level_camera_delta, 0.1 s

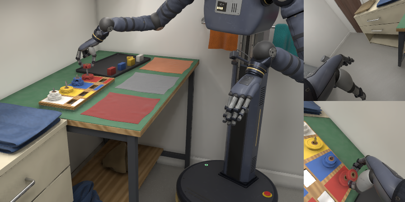R -320 501 1700, 0 100 0, -100 0 7, 32, tips 15 23 124, 24 70 125, 7 70 125, -10 42 56, -22 42 51. L 280 483 1062, 0 100 0, 71 0 70, 96, tips 15 12 123, 21 -106 124, 4 -106 125, -13 -107 122, -28 -104 102. Base. Camera 596, 0 38 93, 100 0 0

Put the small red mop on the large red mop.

R500506500500500500485t501520495i499490498m500490497r500500501l501500500 L500500500 B500500500
